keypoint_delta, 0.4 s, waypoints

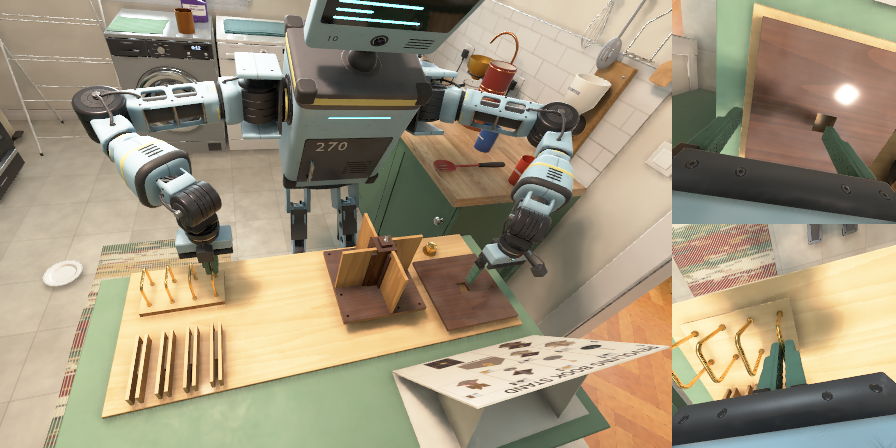R -217 651 472, 0 100 0, 97 0 26, 5. L 517 677 534, 0 100 0, -97 0 -25, 104. Base. Camera 749, 9 70 71, 99 -13 0

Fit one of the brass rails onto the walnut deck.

R500494500505500501495500499
